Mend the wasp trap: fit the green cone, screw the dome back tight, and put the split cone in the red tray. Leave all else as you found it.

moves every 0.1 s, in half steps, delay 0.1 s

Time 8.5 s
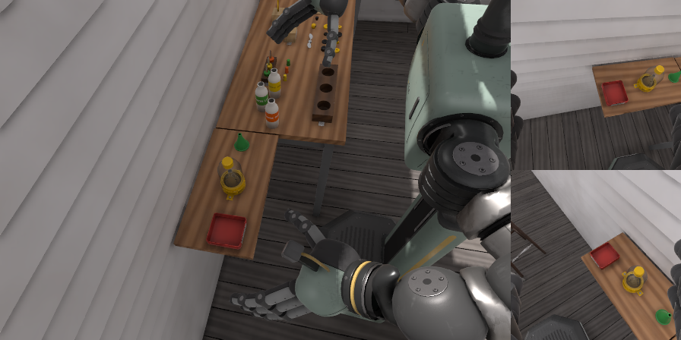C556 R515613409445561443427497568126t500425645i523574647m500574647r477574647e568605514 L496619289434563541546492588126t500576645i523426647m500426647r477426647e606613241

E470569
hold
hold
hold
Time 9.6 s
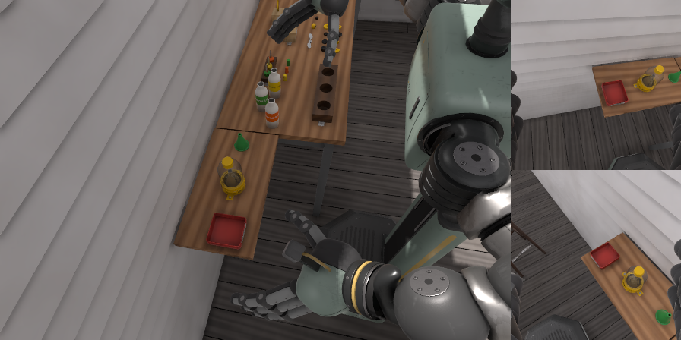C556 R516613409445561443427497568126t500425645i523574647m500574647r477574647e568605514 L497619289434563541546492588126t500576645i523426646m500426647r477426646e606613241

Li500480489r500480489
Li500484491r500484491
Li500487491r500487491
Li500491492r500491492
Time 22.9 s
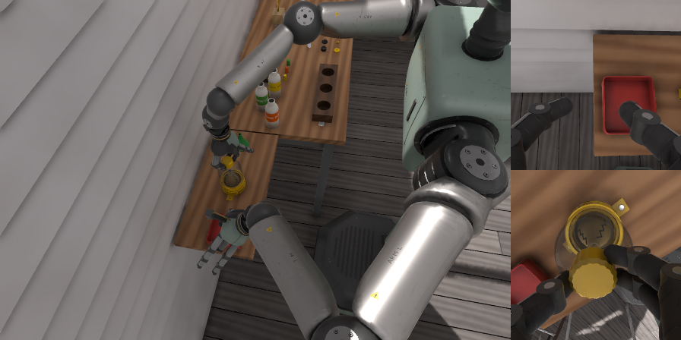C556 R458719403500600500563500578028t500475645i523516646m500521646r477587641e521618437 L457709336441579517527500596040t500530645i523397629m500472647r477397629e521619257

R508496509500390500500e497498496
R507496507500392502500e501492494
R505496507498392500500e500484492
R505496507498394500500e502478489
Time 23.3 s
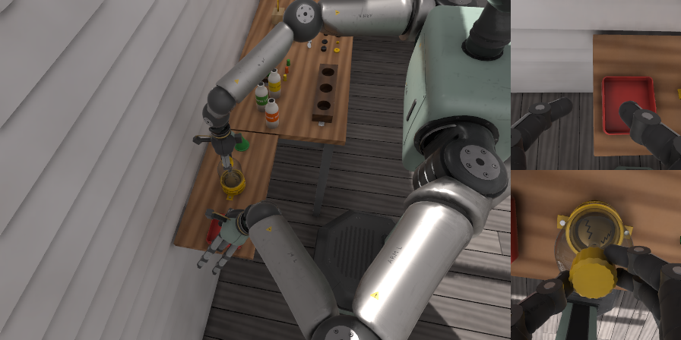C556 R458719404500600500487499599028t500475645i523516646m500521646r477587641e521616438 L457709336441579517527500596040t500530645i523397629m500472647r477397629e521619257

R505496505498396500500e503478483
R505496503500414500500
R507496503500434500500
R509496502498464500500
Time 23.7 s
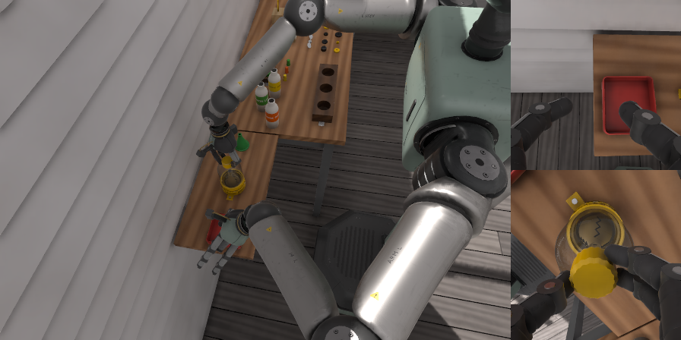C556 R457719405500600500424500565029t500475645i523516646m500521647r477587641e521610435 L457709336441579517527500596040t500530645i523397629m500472647r477397629e521619257

hold
hold
Rt500519493i500486495m500483494r500501499
R508494500t500507498i500495498m500494498r500501500
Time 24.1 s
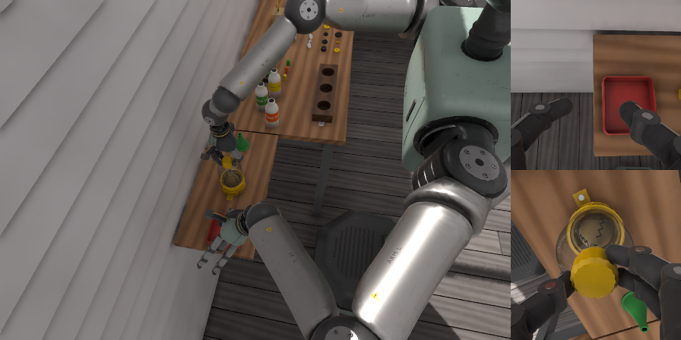C556 R457719405499600500415499552029t500476645i523517646m500522647r477587642e521609435 L457709336441579517527500596040t500530645i523397629m500472647r477397629e521619257

Rt500499500i500501500m500500501
Rm500501500r500501499
Rt500499500
Rt500499500i500499499m500499499
Rt500496500i500501499m500500499
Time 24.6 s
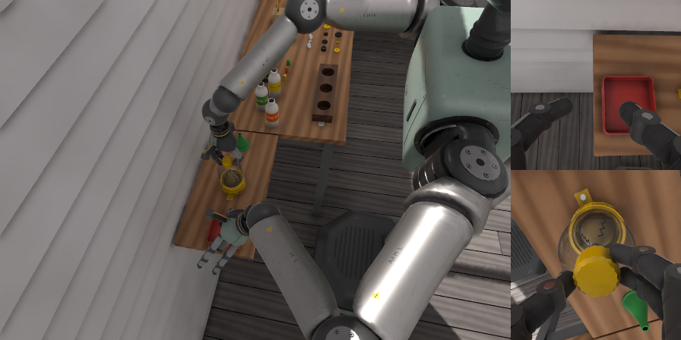C556 R457718405500600500415500552034t500475645i523521647m500526647r477586641e521609435 L457709336441579517527500596040t500530645i523397629m500472647r477397629e521619257

Rt500493500i500507499m500504499r500506497
R505498503500506500500t500492500i500513499m500507499r500511493
R505498503500516500500i500513499m500507499r500512491
R504498501500536500500t500497500i500508500m500503500r500511492
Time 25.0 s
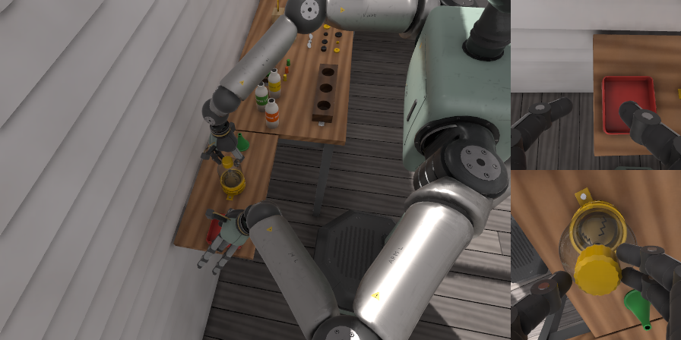C556 R458718405500600500416500555044t500469645i523529646m500530647r477593637e521609435 L457709336441579517527500596040t500530645i523397629m500472647r477397629e521619257

R506498499500558500500i500501500r500507494
R506500499502582500500
R506498499502598500500m500499500r500502498
R506498497500604500500r500502499
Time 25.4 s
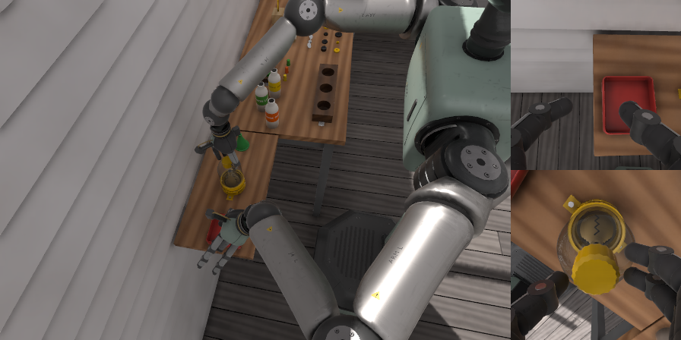C556 R458719405500600500452500588047t500467645i523533646m500532647r477601630e521612436 L457709336441579517527500596040t500530645i523397629m500472647r477397629e521619257

R504498497500606500500
R504498497500606500500
R503498495502606500500
R501498496502606500500r500501499
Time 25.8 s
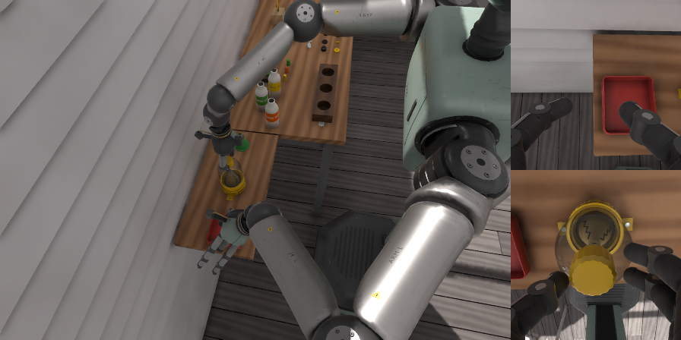C556 R459718404500600500529500596047t500467645i523532646m500532646r477601630e521617439 L457709336441579517527500596040t500530645i523397629m500472647r477397629e521619257

R501500496500606500500r500502498
R500498498500606500500
R500498500500608500500
R500498500500606500500e499514482
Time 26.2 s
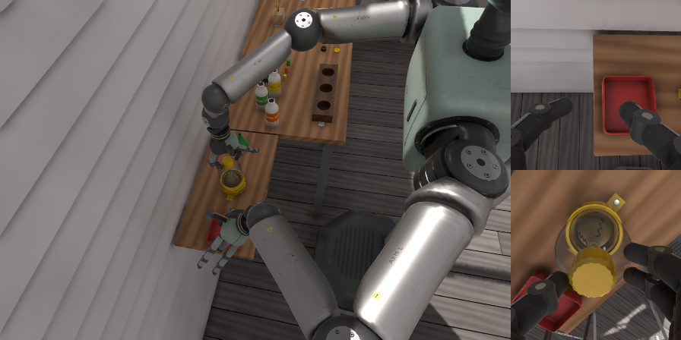C556 R458718402500600500589500546047t500467645i523532646m500532646r477601631e520623438 L457709336441579517527500596040t500530645i523397629m500472647r477397629e521619257

R500498500500606500500e500506480
R498498500500606500500e500506478
R498500502500606498500e499504476
R498498502500606498500
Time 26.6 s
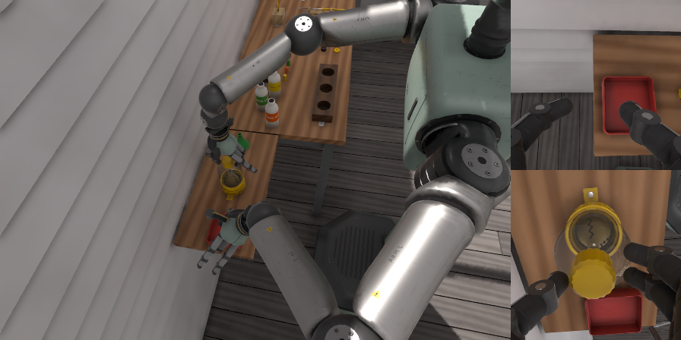C556 R457719402500600500595500469047t500467645i523532646m500532646r477601631e520625435 L457709336441579517527500596040t500530645i523397629m500472647r477397629e521618257

R499494504502608500500e502504481
R503498506500608500500e500502490
R501498506500606500500e500500488
R502500508500608500500
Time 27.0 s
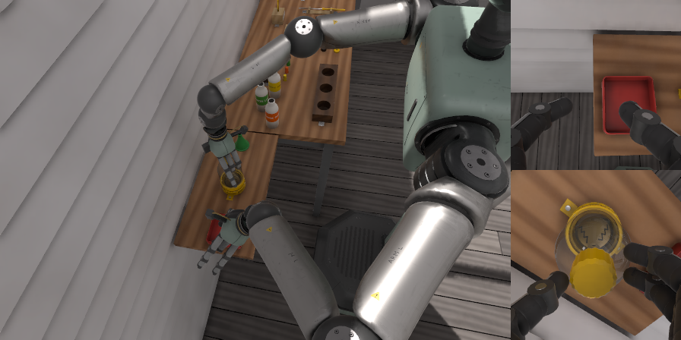C556 R456718403500600500544500410047t500467645i523532646m500532646r477601631e521625434 L457708336441579517527500596040t500530645i523397629m500472647r477397629e521619257

R503500507500606500500e499506494
R505496507500606500500e498500498
R505496507500604500500e500502498
R507498507500608500500e498506500
